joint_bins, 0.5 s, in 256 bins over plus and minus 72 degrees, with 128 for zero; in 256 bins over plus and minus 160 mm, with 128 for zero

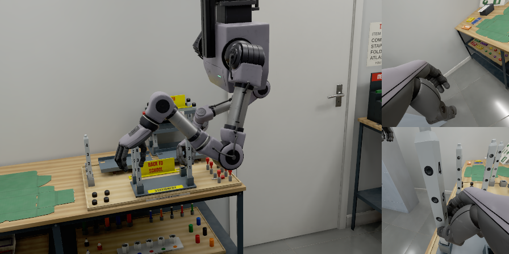R joints -54 4 130 53 -41 -14, 169 -134 973, 2 66 -75, 100 1 3, 14, tips 15 33 124, 22 61 125, 5 61 125, -12 43 56, -28 40 51. L joints 13 12 127 11 -102 7, 480 310 1185, 0 0 -100, -100 0 0, 38, tips 15 -21 124, 23 -73 125, 5 -73 125, -13 -74 122, -34 -74 109. Torso joints 661. Base. Camera 656 1648 1738, -26 -92 -31, -96 28 -4

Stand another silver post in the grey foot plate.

131 128 122 132 130 124 1 127 125 130 128 130 129 128 130 129 128 128 128 128 128 128 128 128 128 128 128 128 100 128 128 128 128 128 128 128 128 128 128 128 128 128 128 128 128 128 128 128
